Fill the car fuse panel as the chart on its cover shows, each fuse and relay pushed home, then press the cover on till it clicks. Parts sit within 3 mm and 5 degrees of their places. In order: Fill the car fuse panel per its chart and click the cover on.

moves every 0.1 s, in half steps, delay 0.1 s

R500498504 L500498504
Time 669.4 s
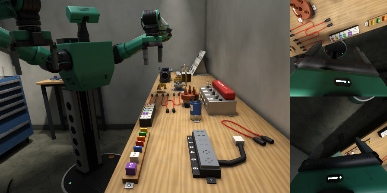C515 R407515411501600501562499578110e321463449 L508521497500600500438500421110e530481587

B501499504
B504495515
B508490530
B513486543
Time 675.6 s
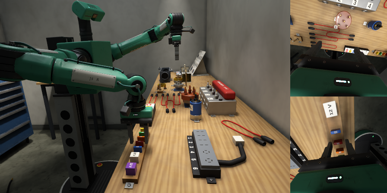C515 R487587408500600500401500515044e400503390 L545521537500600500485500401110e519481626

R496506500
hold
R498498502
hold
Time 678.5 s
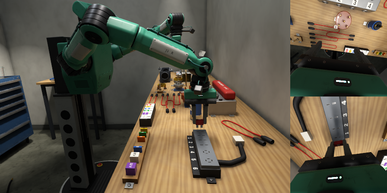C515 R546575419500600500401500515028e461480413 L544521537500600500485500401110e519480626

R498498502
hold
hold
hold
R498504496
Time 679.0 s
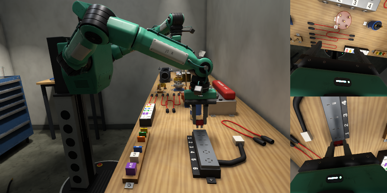C515 R546576419500600500401500515028e461480413 L545521537500600500485500401110e519480626

R497510490
R497512492
R498508500
R498506504
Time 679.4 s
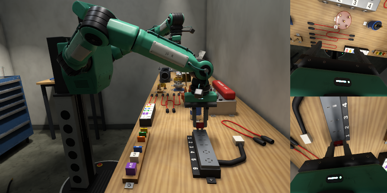C515 R546578417500600500401500515028e462482412 L545521537500600500485500401110e519480626

R498508506
R498514506
R498522504
R498530504
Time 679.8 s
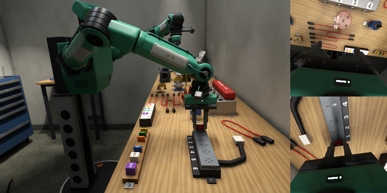C515 R546581418501600500401501515028e463483413 L544521537500600500485500401110e519480626

R496536504
R496530504500500502500
hold
hold
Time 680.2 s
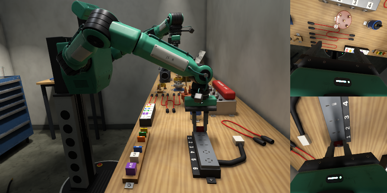C515 R546582418501600499401501515028e464484413 L544521537500600499485500401110e519481625

R496536502
R496540502
hold
hold
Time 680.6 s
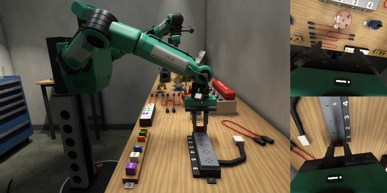C515 R546582418501600499401501515028e464484413 L544521537500600499485499401110e519481625

hold
R496518502
R496498502
R496492504
hold
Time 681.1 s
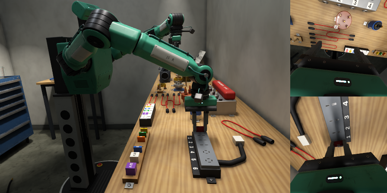C515 R546582418500600500401500515028e463483413 L545521537500600500485500401110e519481625

hold
hold
R498492504500500500516
hold
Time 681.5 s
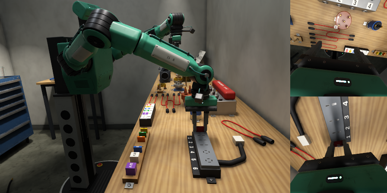C515 R546582418500600500401500515028e463483413 L545521537500600500485500401110e519480626

hold
hold
R496494502
R494470502
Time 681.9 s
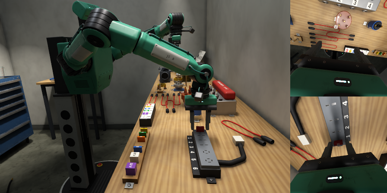C515 R546581418500600500401500515044e463483413 L545521537500600500485500401110e519480626

R484446505
R449448517
R414464528e436464474
R394482531e428470471
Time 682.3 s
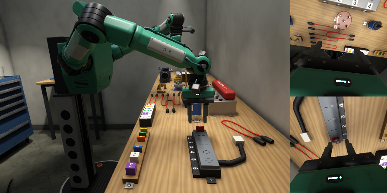C515 R536572421500600500401500515044e453476409 L545521537500600500485500401110e519480626

R392492533500500500500
R390498533
R392500533
R390502533
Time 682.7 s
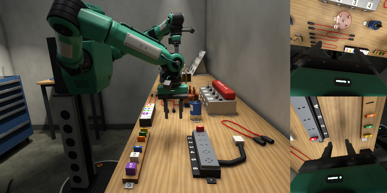C515 R514571429501600500401501515044e435473402 L545521537500600500485500401110e519481625

R392510533
R404532531
R420556525
R451566515
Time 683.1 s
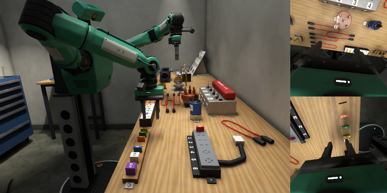C515 R496576435501600500401500515044e422478397 L544521537500600500485500401110e519481626

R480564507
R496544504498498500500
R498522504
R496506502
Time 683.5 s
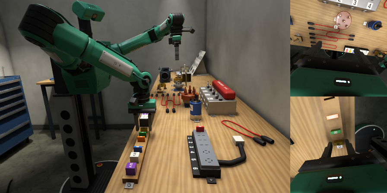C515 R492588436500600500401500514044e426480397 L545521537500600500485500401110e519481625

hold
hold
R500498502
hold
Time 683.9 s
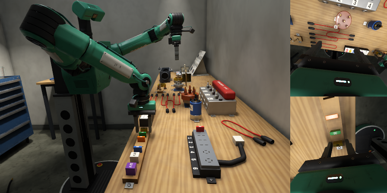C515 R491588436500600500401500514044e426480397 L544521537500600500485500401110e519481625

hold
hold
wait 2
R500498502
hold
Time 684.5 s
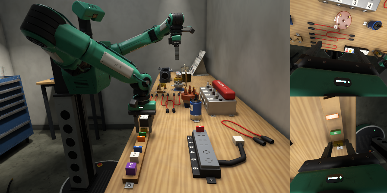C515 R492588436500600500401500514044e426480397 L545521537500600500485500401110e519481625

hold
hold
R498498502500500500460
R498498502500500500460
R498498502500500500460
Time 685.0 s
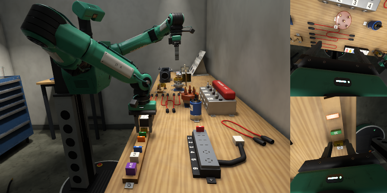C515 R492589436500600500401500514030e426480397 L545521537500600500485500401110e519481625

hold
R498482502
R498454500
R512430495
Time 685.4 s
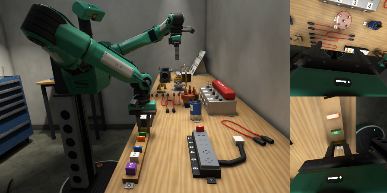C515 R492586436500600500401500514028e424480397 L545521537500600500485500401110e519481625

R533418484
R560430472
R582458462
R593482458500502500500
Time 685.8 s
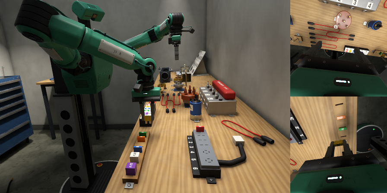C515 R501571431500600500401500514028e426474399 L544521537500600500485500401110e519481626

R597492455
R597496455
R595498455
R595500455500500498500
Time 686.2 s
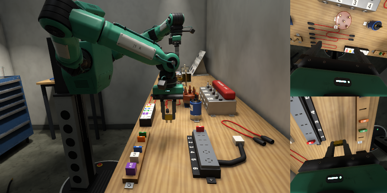C515 R522570421499600500401499515028e442474405 L545521537500600500485500401110e519480625

R595504455
R586510460
R564520470
R537522481
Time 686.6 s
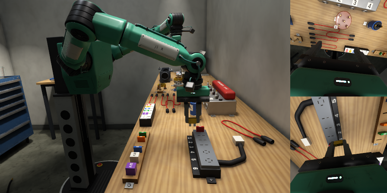C515 R541572411499600500401499515028e457480410 L545521537500600500485500401110e519480626

R513518491
R500510498
R496504502
R498500502
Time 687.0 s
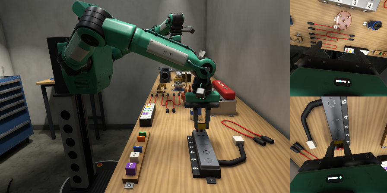C515 R544576409500600500401500515028e459482411 L544521537500600500485500401110e519480626

hold
R498498502
hold
hold
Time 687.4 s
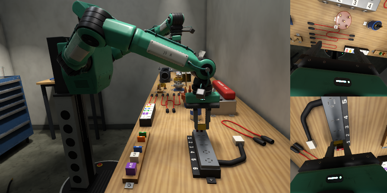C515 R545576409500600500401500515028e460482411 L545521537500600500485500401110e519480626

R498504502
R498510502
R498512504
R498510506
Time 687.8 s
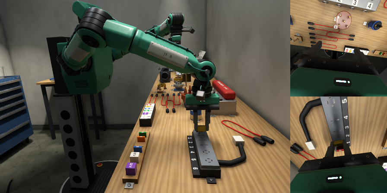C515 R545578409500600500401500515028e460483411 L545521537500600500485500401110e519480626

R498514506
R498520504
R496530500
R498536500
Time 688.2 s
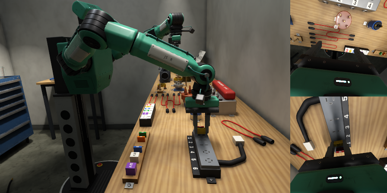C515 R545581410500600499401501515028e461485411 L544521537500600500485500401110e519480625

R498530500
hold
hold
hold
R498506498
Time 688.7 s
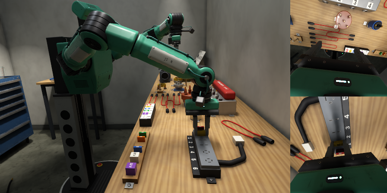C515 R545582410500600499401500515028e462485411 L544521537500600499485500401110e519481625

R498494498
R498492500
R498492500
hold
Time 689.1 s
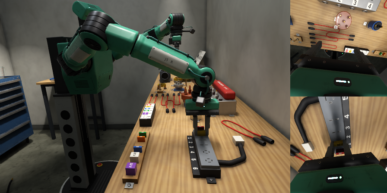C515 R545582410500600500401500515028e461485411 L545521537500600500485500401110e519481625

hold
R498492500500500500516
hold
hold
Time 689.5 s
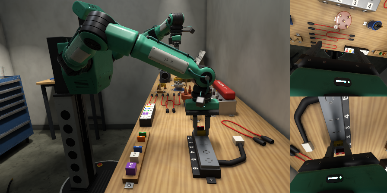C515 R545582409500600500401500515044e461485411 L545521537500600500485500401110e519480626

hold
R498492502
R494468500
R482444499
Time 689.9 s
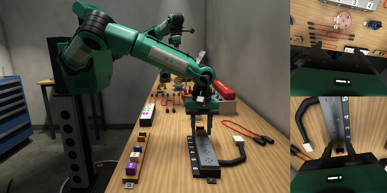C515 R544581409500600500401500515044e460484410 L545521537500600500485500401110e519480626

R445446492e451466481
R409464482
R390482477
R384492476498500500500
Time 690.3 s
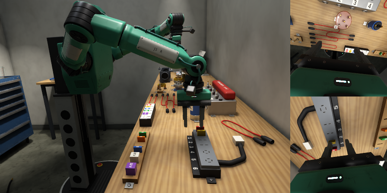C515 R528572406500600500401500515044e443478403 L544521537500600500485500401110e519480626

R384496476
R386496478
R388500477
R390504477
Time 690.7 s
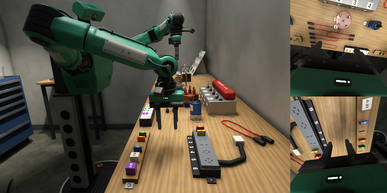C515 R507572403501600500401501515044e417484394 L545521537500600500485500401110e519481626

R413514484
R439522488
R453526489
R458530495
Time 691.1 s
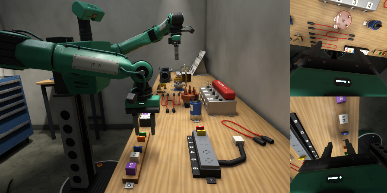C515 R491576399500600500401500514044e399503390 L545521537500600500485500401110e519481626

R466540496e466612498
R478556497e490534503
R486548499e502480498
R496524502
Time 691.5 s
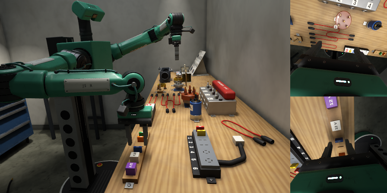C515 R486587399500600500401500514044e394518391 L544521537500600500485500401110e519481626

R496510502
hold
hold
hold
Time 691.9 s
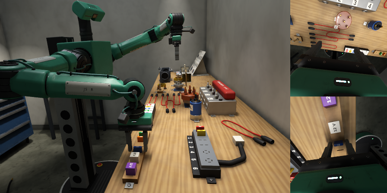C515 R486588399500600500401500514044e395517390 L545521537500600500485500401110e519481626

hold
hold
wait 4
R494496502500500500460
R494496502500500500460
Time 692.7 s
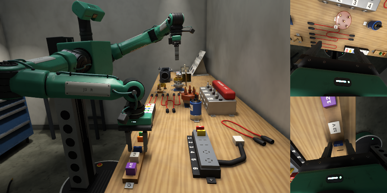C515 R486588399500600500401500514029e395517390 L545521537500600500485500401110e519481626

R496498502500500500463
hold
R496488500
R496464500
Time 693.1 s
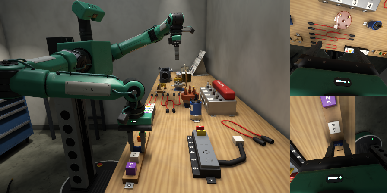C515 R486587399500600500401500514028e395517390 L545521537500600500485500401110e519481626

R502440502
R524424506e536404496
R553424508e572336501
R579446511
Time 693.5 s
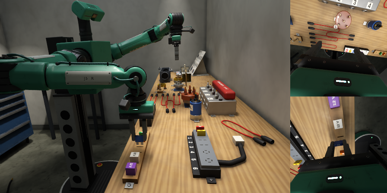C515 R494572399499600500401500515028e401502390 L544521537500600500485500401110e519480626

R595472512
R603490509
R605498509
R605500509
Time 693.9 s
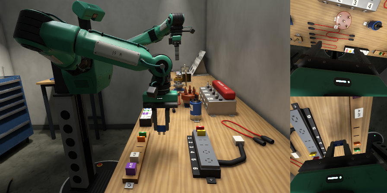C515 R516571400499600500401499515028e427481397 L545521537500600500485500401110e519480626

R605500509
R603500509
R599506509
R579516507
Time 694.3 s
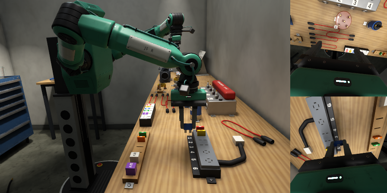C515 R536571401499600500401499515028e450480406 L545521537500600500485500401110e519480626

R552524502502500498500
R522520499
R502512498500502498500
R496504498
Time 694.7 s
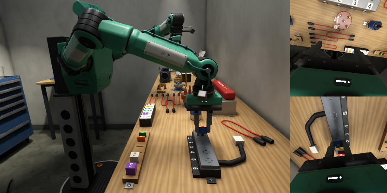C515 R543576401500600500401500515028e457484409 L544521537500600500485500401110e519480626

R496500500
hold
hold
hold
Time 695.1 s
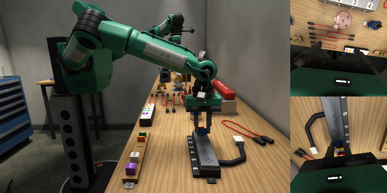C515 R543576401500600500401500515028e457484409 L545521537500600500485500401110e519480626

hold
R498504502
R498512502
R498512504
R498510506
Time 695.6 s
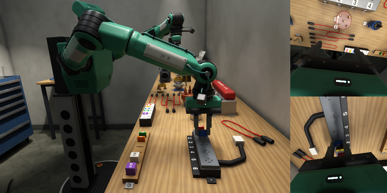C515 R543579401500600500401500516028e458485409 L545521537500600500485500401110e519480626

R498514506
R498520504
R496530504
R496536504
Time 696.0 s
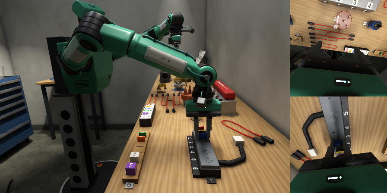C515 R543581401501600499401501515028e459486409 L544521537500600500485500401110e519480626

R496536504
hold
hold
R496510504e508500505
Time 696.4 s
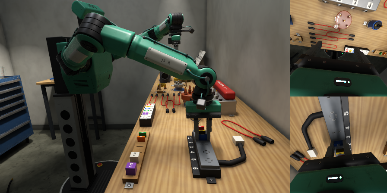C515 R543582401500600499401500515028e460487409 L544521537500600499485500401110e519481625

R496496504e502494504
R496492504
hold
hold
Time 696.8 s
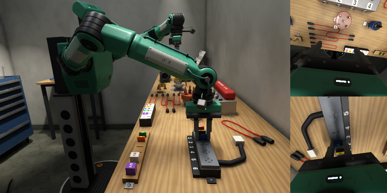C515 R543582401500600500401500515028e459486409 L545521537500600500485500401110e519481625

hold
R498492504500500500516
hold
hold
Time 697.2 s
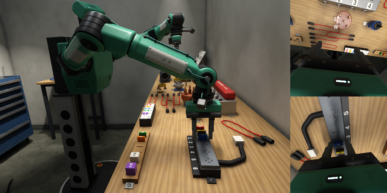C515 R543581401500600500401500515044e459485409 L545521537500600500485500401110e519480626

hold
R496492502
R494468504
R484444507
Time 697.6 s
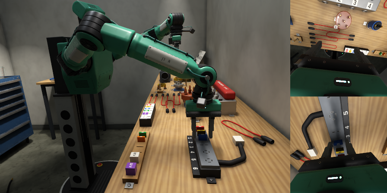C515 R543579401500600500401500515044e458484409 L545521537500600500485500401110e519480626

R449446523
R414464538
R395482545
R393492547
